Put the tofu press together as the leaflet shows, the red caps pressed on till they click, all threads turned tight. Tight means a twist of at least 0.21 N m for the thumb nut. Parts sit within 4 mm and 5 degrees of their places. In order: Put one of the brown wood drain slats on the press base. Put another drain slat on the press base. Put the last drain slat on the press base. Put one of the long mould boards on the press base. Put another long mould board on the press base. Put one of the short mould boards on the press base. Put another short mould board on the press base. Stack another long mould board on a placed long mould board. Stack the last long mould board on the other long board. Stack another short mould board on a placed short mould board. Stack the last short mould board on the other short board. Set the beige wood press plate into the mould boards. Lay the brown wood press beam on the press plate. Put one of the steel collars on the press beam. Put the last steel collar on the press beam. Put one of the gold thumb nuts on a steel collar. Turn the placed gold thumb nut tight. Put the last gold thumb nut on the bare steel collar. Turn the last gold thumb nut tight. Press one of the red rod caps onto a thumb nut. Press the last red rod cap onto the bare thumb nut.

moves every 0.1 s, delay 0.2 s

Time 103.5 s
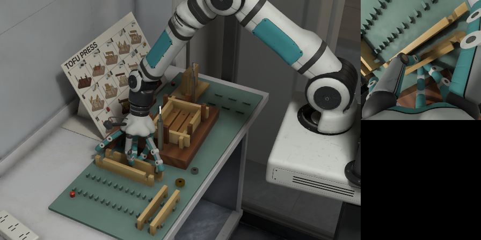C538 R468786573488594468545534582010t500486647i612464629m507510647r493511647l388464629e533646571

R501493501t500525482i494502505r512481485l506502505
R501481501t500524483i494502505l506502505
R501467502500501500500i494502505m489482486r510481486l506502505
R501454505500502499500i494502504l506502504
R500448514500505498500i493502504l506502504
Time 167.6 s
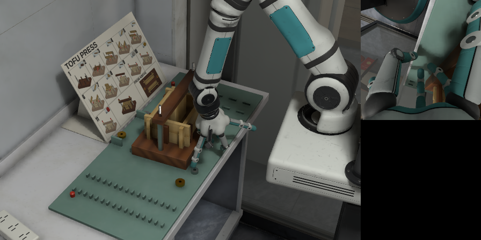C538 R534786593523595523453490588033t500475647i612464629m514520646r485520646l387463629e547630567

R502499489
R502499489
R501500489
R501500490
R502499494
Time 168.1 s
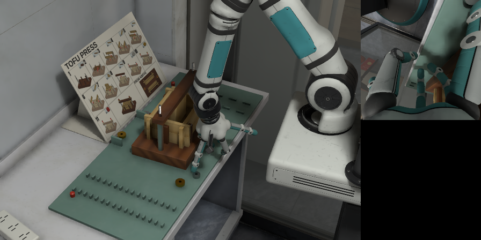C538 R534786587523595523453490588033t500475647i612464629m514520646r485520646l387463629e546629563

hold
R501496501
R501493503
R501486503
R501482501
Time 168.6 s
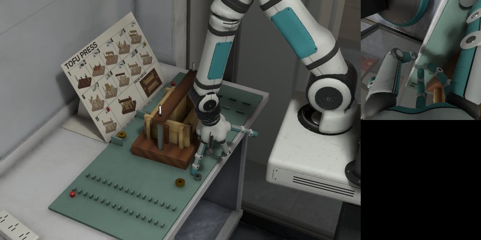C538 R534784586523595523453490588033t500475647i612464629m514520646r485520646l387463629e548628562

R501487500
hold
hold
hold
hold
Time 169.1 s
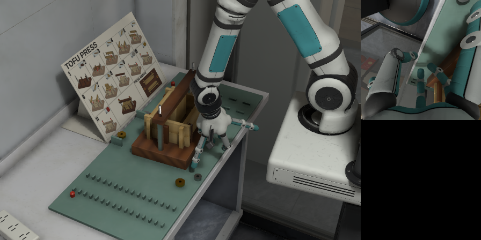C538 R534780586523595523453490588033t500475647i612464629m514520646r485520646l387463629e552624561

hold
R501499501
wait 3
R501490501
R501479501
R502470500
R502465500
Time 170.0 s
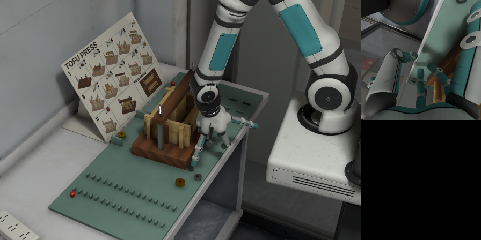C538 R534775587523595523453490588033t500475647i612464629m514520646r485520646l387463629e556622559

R501466500
R501471500
R501478501
R501485501
R500492501
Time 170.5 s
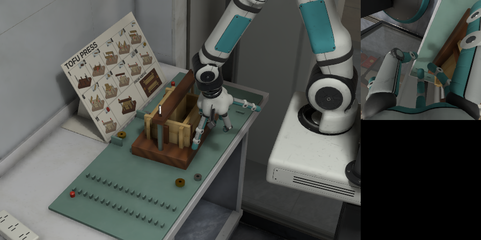C538 R534759587523595523453490588033t500475647i612464629m514520646r485520646l387463629e572614554

hold
hold
hold
Rt500497501m502503501r498503501
Rt500481505m511515505r489515505
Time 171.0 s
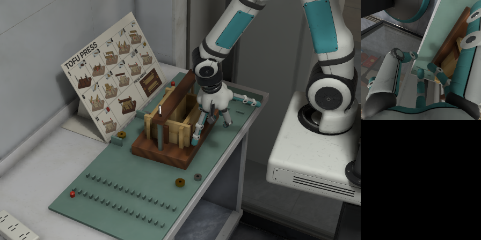C538 R534757587523595523453490588033t500475647i612464629m514520646r485520646l387463629e573613553

Rt500460506m525534506r475534506
Rt500447501m531543502r469543502
Rt500454495m528538496r473538496
Rt500472494m518525494r482525494
Rt500487496m509513495
Rm504505497
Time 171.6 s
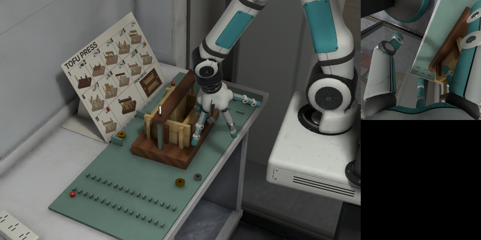C538 R534757587523595523453490588145t500418649i612464629m547564650r453564650l387463629e573613553

hold
hold
R501498499t500509500m498498500r502497499
R500496498500500501500t500513500m496495500r504494499
R498495497499500501500m494492500r506492499
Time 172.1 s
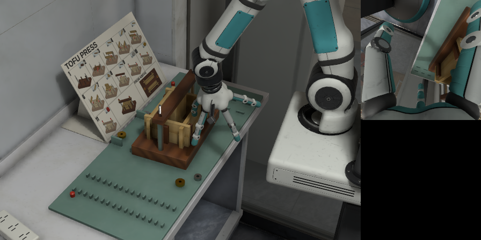C538 R534757587523595523453490588158t500410647i612464629m553572646r447573647l387463629e573613553

R498494496498500501500t500508500m494492500r506492500
R497494495498499502500t500506500m494492500r506492500
R496495493498499502500t500505500m494491500r506492500
R494498491497499502500t500505500m493491500r507491500
R493501489496499503500t500505500m493491500r507491500
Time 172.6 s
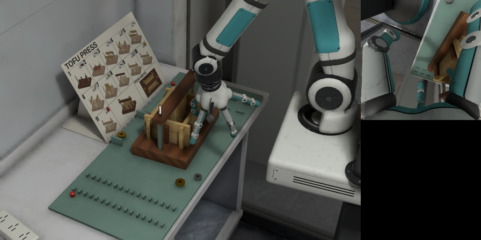C538 R532754584520596521452491587133t500426647i612464629m544561647r456561647l387463629e576612551

R492503488496499504500t500506500m493491500r507491500
R492504487496499504500t500507500m494491500r507491500
R492505486496499504500t500507500m493490500r507490500
R491505486496499504500t500508500m493490500r507490500
R491505486495498504500t500508500m493490500r507490500
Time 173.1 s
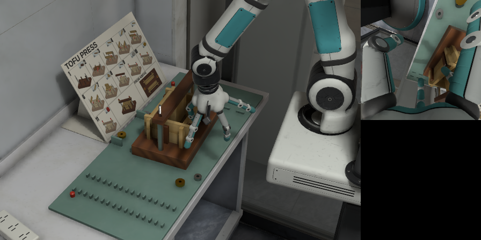C538 R527756577514598515451494587105t500435647i612464629m534548647r466548647l387463629e576612551

R491506485495498504500t500508500m493491497r507490497
R490507485495499504500t500508500m493491493r507490493
R491509486495499504500t500509499m493491489r507491489
R491511487496498505500t500510499m494491488r506491488
R492514488496498504500t500511495m494491492r506492492
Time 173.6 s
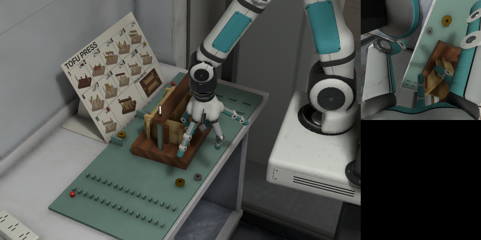C538 R521760568507600507449498586072t500447647i612464629m523533642r477532642l387463629e572613550

R494517489496499503500t500512492m494491496r506492496
R495519492497500503500t500511490m498496499r502497499
R497521495t500510490m498497500r502496500
R499523497499499502500t500510494m499498500r501498500
R500524498t500509497
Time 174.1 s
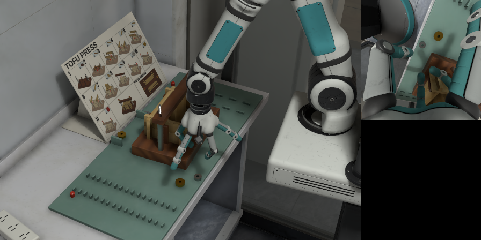C538 R517769562501600501448500585043t500465637i612464629m516522633r484522633l387463629e562617552

R501525500t500500501i499500501m497497498r503497498l501501502
R501525500t500495501i500499500m499499500r501500500l500501500
R501524500t500497499
R501521501t500504499r499501501
R502517501t500507497i500501500m498498499r501498499l500499500
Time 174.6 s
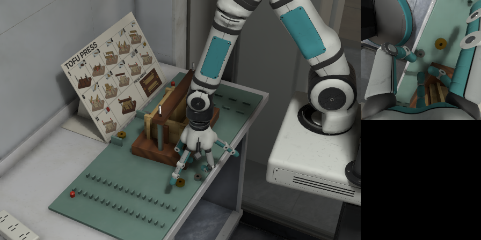C538 R516783561500600500447500585036t500469634i612463629m514519632r486519632l388464630e548626555

R502509500t500512494i496502503m495493495r505492495l502500502
Rt500502500i501500500m501501500r499500500l500499500
Rr498502501
R501499501m503504503l499500499
R501500501
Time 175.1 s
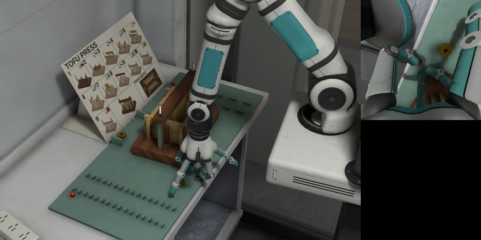C538 R516789561500600500447499585026t500478630i611464631m512517630r488516630l388463630e544629555

R501506501
R501512500
R501513500
R501511500
R501506501
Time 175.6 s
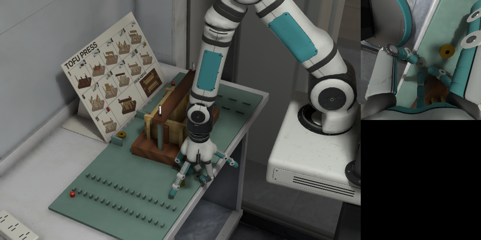C538 R516793561500600500447500585033t500475633i613463629m514520633r485519632l388464629e540632556

hold
hold
Rt500502500m499499500r501499501
Rt500505500m497496500r503497501
Rt500505500
Rt500505500m497496500r503496500
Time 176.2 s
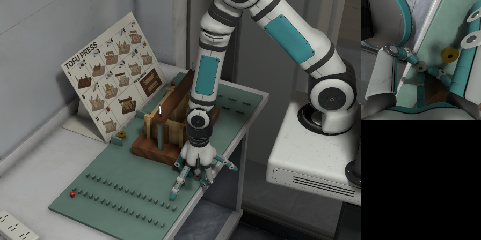C538 R516796561500600500447499585032t500476633i613463629m514519633r486519633l388464629e539634557

Rt500505500m497496500r503495500
Rm497496500r503495500
Rt500499500m500500499r503495500
Rt500502498i500500501m499498498r501499498
Rt500504496i497501503m498497496r502497496l503501503
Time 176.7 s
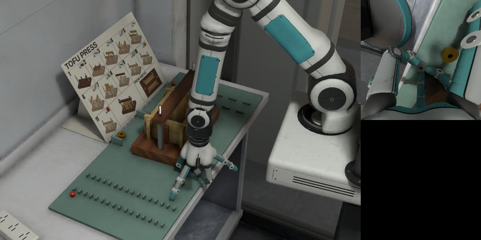C538 R516795562500600500447499585020t500482633i613463629m511515634r489515634l388464629e539633557

Rt500508495i494502505m496495496r503496495l506502505
Rt500507496i492503507
R501499500499501500500i493502506r503496497l506502505
Ri494502505l506502505
R502498501t500505496i494502504l506502504
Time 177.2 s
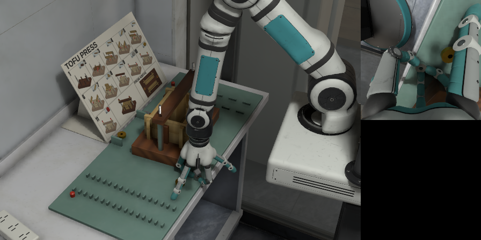C538 R516795561500600500447500585019t500483632i607465635m510514632r490514632l393465634e539634557

R502495501l506502504
R501490501i495502504m498495497l506502504
R501485501i494502504l507502504
R501480501i494502504l507502504
R501474500i498501501l507502504
